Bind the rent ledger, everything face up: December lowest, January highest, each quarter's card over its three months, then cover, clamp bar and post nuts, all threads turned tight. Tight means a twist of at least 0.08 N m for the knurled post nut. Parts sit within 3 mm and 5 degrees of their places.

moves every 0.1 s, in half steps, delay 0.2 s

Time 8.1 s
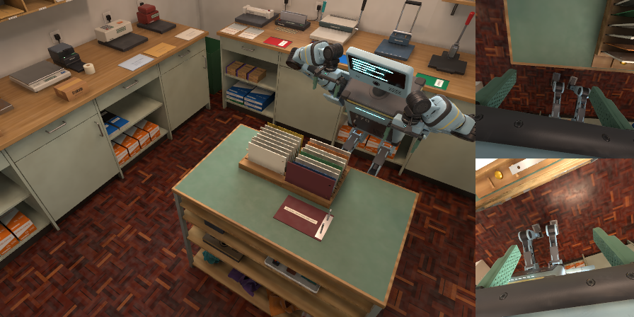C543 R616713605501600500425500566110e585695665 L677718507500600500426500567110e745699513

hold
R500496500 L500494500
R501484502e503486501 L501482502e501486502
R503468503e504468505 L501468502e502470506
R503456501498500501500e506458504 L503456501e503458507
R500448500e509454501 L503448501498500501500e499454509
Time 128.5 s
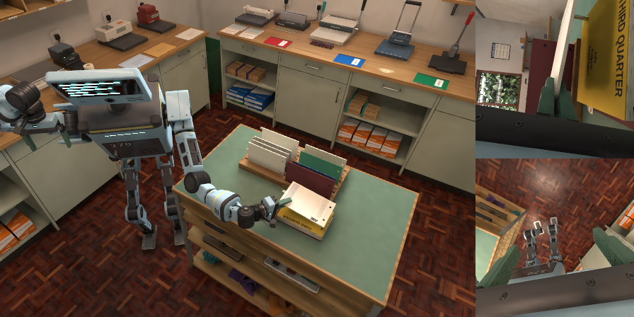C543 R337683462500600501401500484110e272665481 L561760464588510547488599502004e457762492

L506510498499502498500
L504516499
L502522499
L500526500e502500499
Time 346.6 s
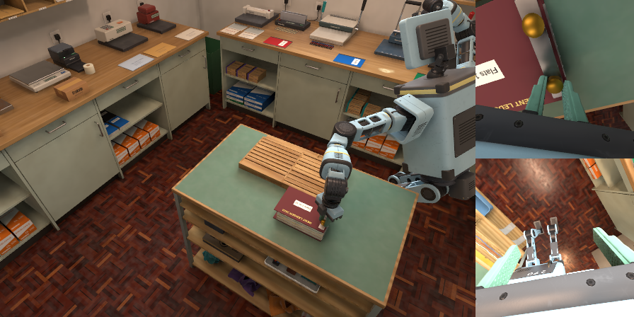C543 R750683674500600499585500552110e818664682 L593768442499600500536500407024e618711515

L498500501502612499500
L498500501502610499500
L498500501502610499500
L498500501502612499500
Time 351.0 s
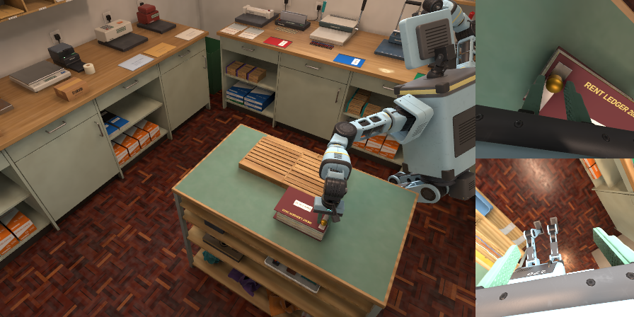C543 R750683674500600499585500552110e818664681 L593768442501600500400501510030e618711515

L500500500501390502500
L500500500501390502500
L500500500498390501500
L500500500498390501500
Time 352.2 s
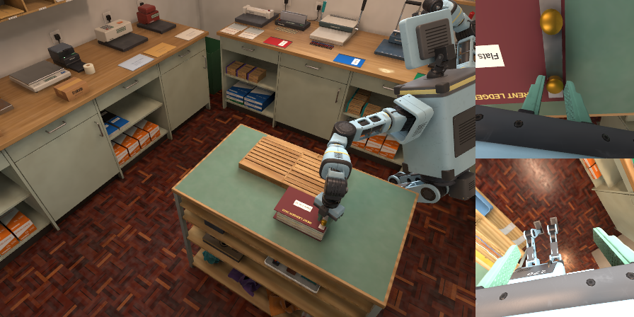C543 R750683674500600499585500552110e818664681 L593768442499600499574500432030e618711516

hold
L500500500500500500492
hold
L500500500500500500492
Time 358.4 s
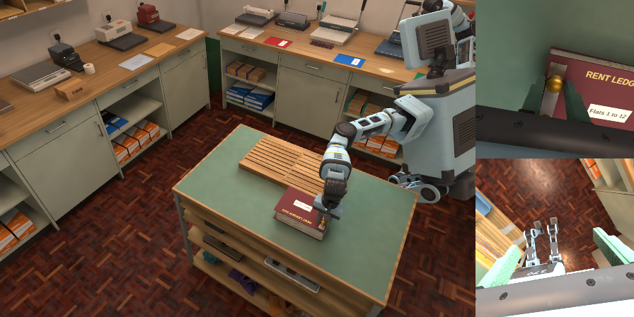C543 R750683674500600499585500552110e818664681 L593768442500600500411500545030e618711515

L500500500498392501500
L500500500501392502500
L500500500501392502500
L500500500500392500500e498496501
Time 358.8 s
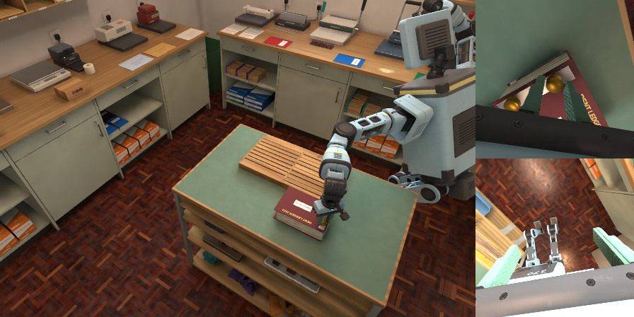C543 R750683674500600499585500552110e818664681 L593768442500600500406500466030e618711515

L500500500498392501500
L500500500498392501500
L500500500500392500500
L500500500500398500500
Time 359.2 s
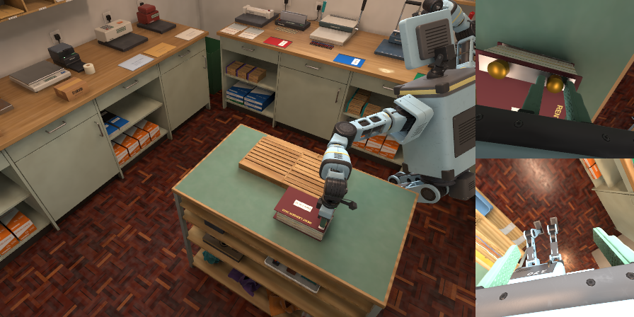C543 R750683674500600499585500552110e818664681 L593768442500600500460500408030e618711515

L502500499498436501500
L500500500
hold
L500500500500500500492
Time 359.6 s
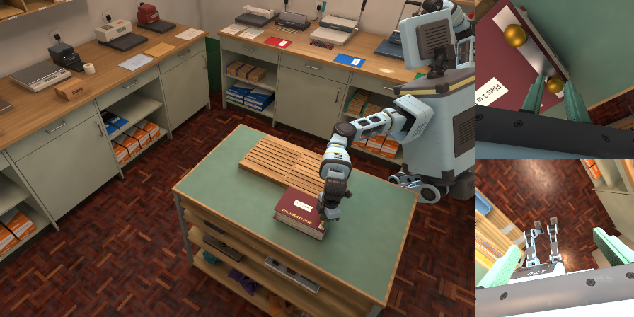C543 R750683674500600499585500552110e818664681 L593768442500600499518499402030e618711515

hold
hold
L500500500500500500492
hold
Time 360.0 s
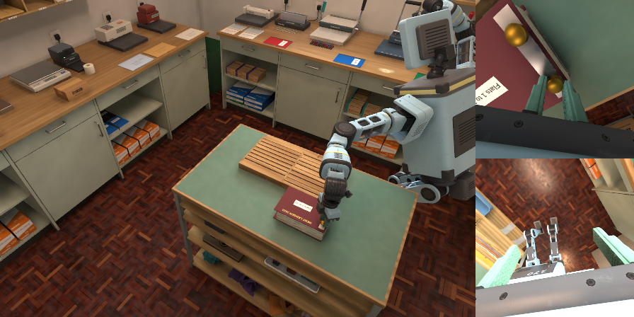C543 R750683674500600499585500552110e818664681 L593768442500600499518499402025e618711515

L500500500500500500492
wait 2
L500500500502544499500
L500500500502588499500
L500500500502602499500
L500500500502602499500
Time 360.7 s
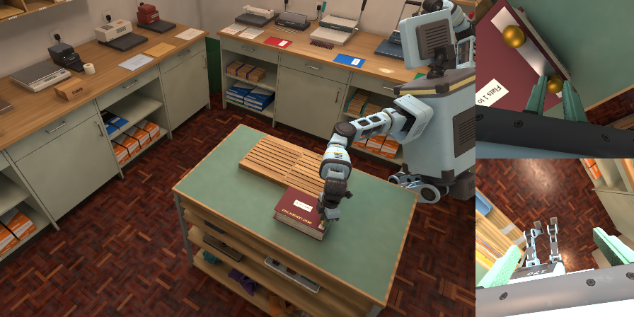C543 R750683674500600499585500552110e818664681 L593768442500600500506500400024e618711515

L498500501502602499500
L498500501502604499500e499494498
L498500501502604499500
L498500501501604497500
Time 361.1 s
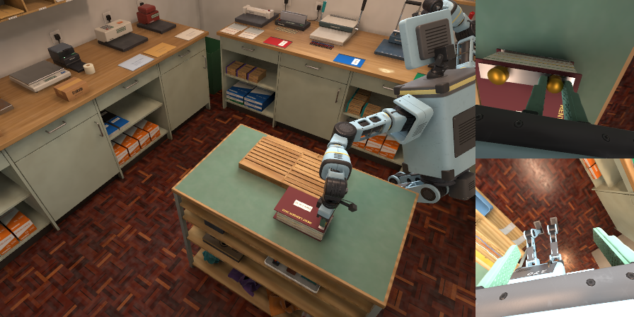C543 R750683674500600499585500552110e818664681 L593768442500600500435500424024e618712515

L498500501499604498500
L498500501500604500500
L498500501502604499500
L498500501501604497500
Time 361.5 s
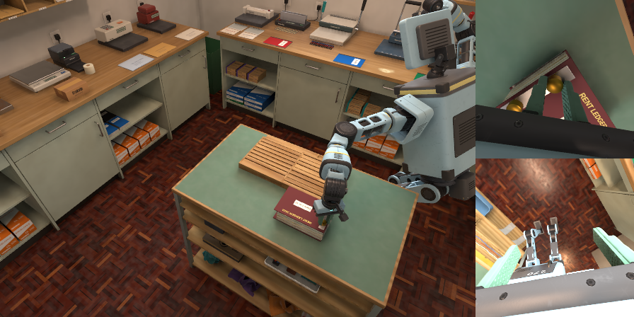C543 R750683674500600499585500552110e818664681 L593768442500600500400500492024e618711515

L498500501499602498500
L498500501500602500500
L499500503500604500500
L499500503499604498500
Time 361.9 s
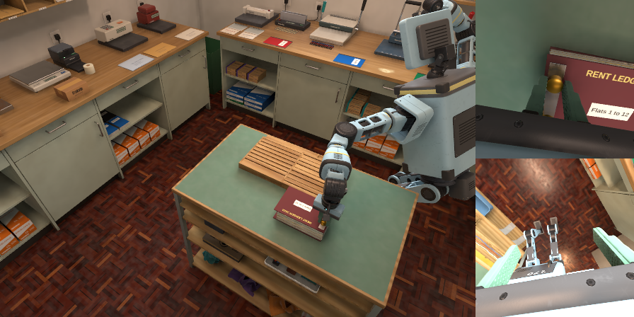C543 R750683674500600499585500552110e818664681 L593768442501600500424500565024e618711515

L499500503499604498500
Re500502500 L501500502500604500500e501492502
L501500502502604499500
L501500502501604497500
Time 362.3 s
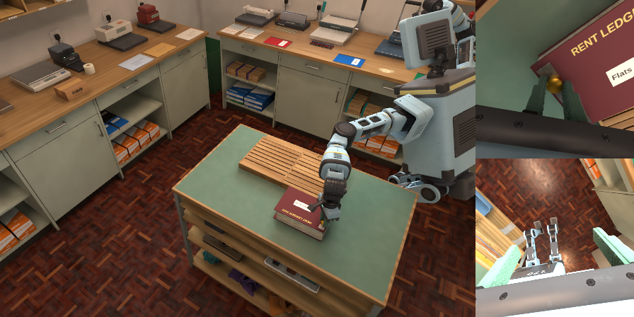C543 R750683674500600499585500552110e818664681 L593768442501600499491501600024e618711515

L501500502499604498500
L501500502502602499500
L501500502502602499500
L501500502502598499500
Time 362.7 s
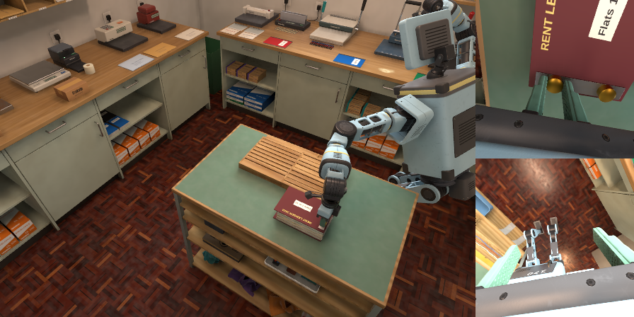C543 R750683674500600499585500552110e818665681 L593768442500600499564501577024e618710516

L500500500500562500500
L502500499500524500500
hold
L500500500
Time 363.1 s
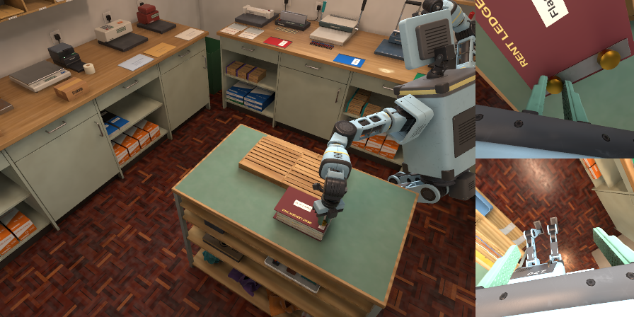C543 R750683674500600499585500552110e818665681 L593768443500600500596500526024e618710516

L500500500500500500512
hold
hold
hold
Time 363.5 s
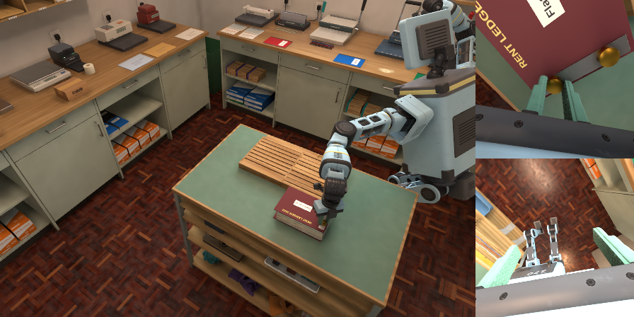C543 R750683674500600499585500552110e818665681 L593768443500600499598500522031e618710516

L500496500
L500474500
L503450501499500498524
L513428512
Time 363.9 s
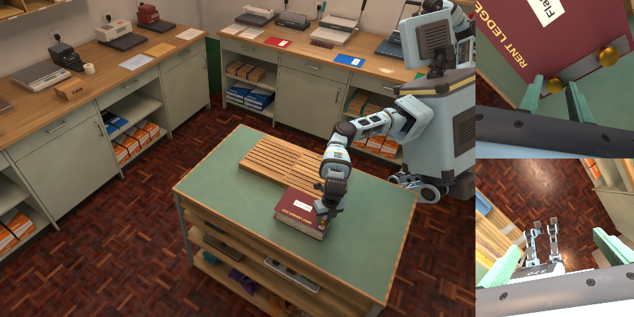C543 R750683674500600499585500552110e818665681 L593767443500600499598500522036e618710516

L526416524
L539414534e488482537
L548420542
L551424543e490480540
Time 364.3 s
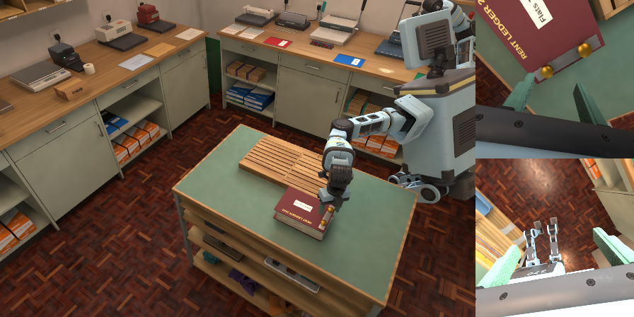C543 R750683674500600499585500552110e818665681 L597751446500600499598500522060e617709519

L548428542e493466537
L539442534e496462529
L528458523e499472520
L515480511e500484511
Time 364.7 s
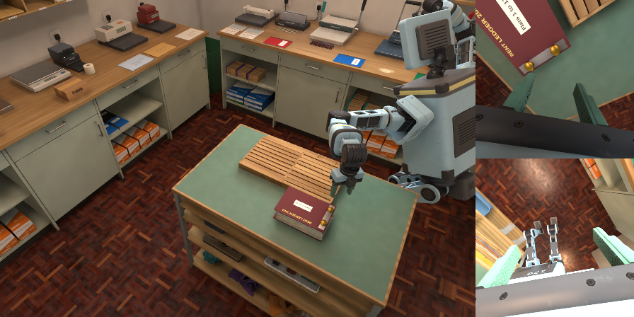C543 R750683674501600499585500552110e818665681 L607735455500600499598501522060e614704528

hold
hold
hold
L500500500
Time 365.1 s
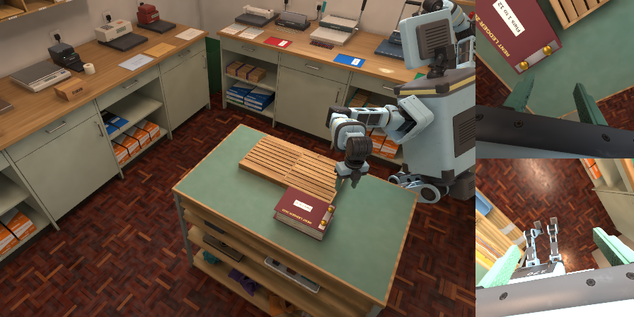C543 R750683674500600499585500552110e818664681 L610731457500600499598500522060e614699531

hold
hold
hold
hold
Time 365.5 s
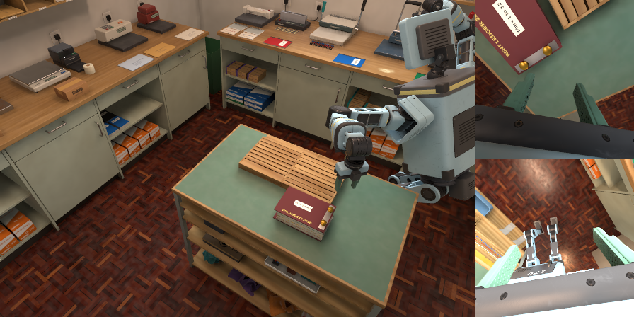C543 R750683674500600499585500552110e818664681 L610731457500600499598500522060e614699531

hold
hold
hold
hold
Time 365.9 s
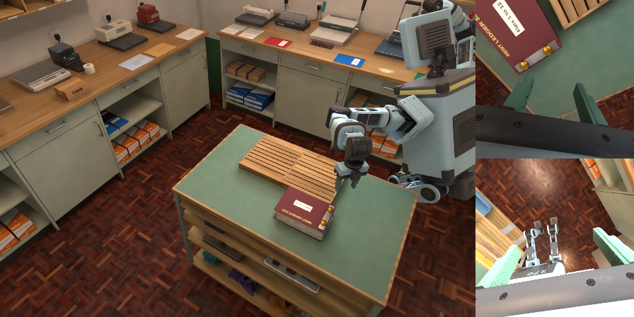C543 R750683674500600499585500552110e818664681 L610731457500600499598500522060e614699531

done
